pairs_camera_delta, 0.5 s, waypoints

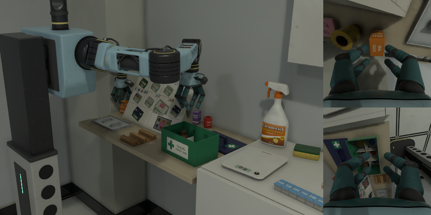R 110 -9 1388, 0 95 30, -83 17 -53, 29, tips 19 -23 131, 19 23 131, -19 23 131, -19 -23 131. L -231 -45 2064, -6 92 40, -64 27 -72, 35, tips 19 25 131, 19 -26 131, -19 -26 131, -19 26 131. Base. Camera 669, 0 -95 -31

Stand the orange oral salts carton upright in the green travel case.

R: position x=+0 y=+0 z=+0 grip=+1 index index_x=+0 index_y=+0 index_z=+0 middle middle_x=+0 middle_y=+0 middle_z=+0 ring ring_x=+0 ring_y=+0 ring_z=+0 | L: position x=+0 y=+0 z=+0 grip=-27 thumb thumb_x=+0 thumb_y=-35 thumb_z=-18 index index_x=+0 index_y=+49 index_z=-30 middle middle_x=+0 middle_y=+49 middle_z=-29 ring ring_x=+0 ring_y=-48 ring_z=-28 | base forward=+0 left=+0 turn_left=+0.0
